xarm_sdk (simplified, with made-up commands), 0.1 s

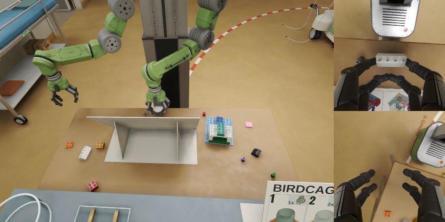R 270 -524 90, 0 0 -100, -34 94 0, 62, tips 19 -39 146, 18 39 147, -18 39 147, -18 -38 147. L 302 -31 37, 1 0 -100, -3 100 0, 57, tips 18 40 146, 18 -33 146, -18 -6 140, -18 5 140. Base. Camera 1011 117 802, -68 -10 -73, -7 100 -7
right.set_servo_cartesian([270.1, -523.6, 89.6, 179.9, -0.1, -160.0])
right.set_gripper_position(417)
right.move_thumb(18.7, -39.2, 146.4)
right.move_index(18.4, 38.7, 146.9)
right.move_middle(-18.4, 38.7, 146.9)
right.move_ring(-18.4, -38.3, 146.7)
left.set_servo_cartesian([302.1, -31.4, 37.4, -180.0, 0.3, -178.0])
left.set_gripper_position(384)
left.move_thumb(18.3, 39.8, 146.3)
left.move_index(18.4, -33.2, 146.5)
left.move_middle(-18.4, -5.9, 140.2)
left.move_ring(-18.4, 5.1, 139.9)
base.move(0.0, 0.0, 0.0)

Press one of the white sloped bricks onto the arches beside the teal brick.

right.set_servo_cartesian([269.9, -523.3, 89.8, 180.0, -0.1, -160.0])
right.set_gripper_position(419)
right.move_index(18.4, 38.7, 146.6)
right.move_middle(-18.4, 39.0, 146.9)
right.move_ring(-18.4, -38.7, 146.7)
left.set_servo_cartesian([311.5, 6.9, 57.9, -180.1, 0.2, -187.9])
left.set_gripper_position(286)
left.move_thumb(18.3, 11.0, 139.3)
left.move_index(18.4, 6.3, 132.4)
left.move_middle(-18.4, 6.6, 133.9)
left.move_ring(-18.4, -7.2, 133.0)
base.move(-0.1, 0.0, 0.0)
